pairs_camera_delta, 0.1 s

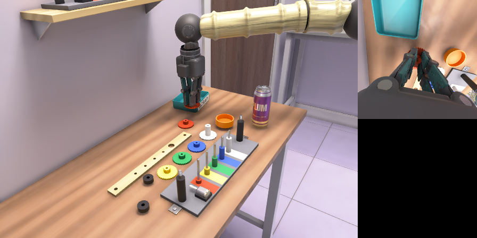R 45 -71 929, 6 87 49, 79 26 -56, 13. Camera 488, -6 -86 -50

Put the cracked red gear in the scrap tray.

position x=-1 y=-22 z=+47 rotation rx=+0.6 ry=-0.1 rz=+0.0 grip=-13
